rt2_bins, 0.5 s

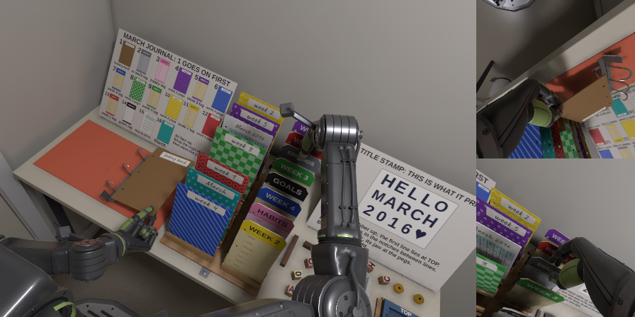R 633 -330 259, 2 8 -100, 100 -2 2, 16, tips 15 31 124, 23 63 125, 7 62 125, -10 40 66, -21 39 59. L 381 -44 65, 100 0 -2, 2 17 99, 0, tips 15 -40 124, 24 -51 125, 6 -50 125, -10 -43 56, -22 -42 51. Base. Camera 62 -296 824, 62 13 -77, 42 -89 19

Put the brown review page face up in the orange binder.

0 127 128 126 128 128 128 212 128 128 128 128 128 128 128 128 128 128 128 128 128 128 128 128 129 115 128 128 128 255 128 128 128 128 128 128 128 128 128 128 128 128 128 128 128 128 128 128
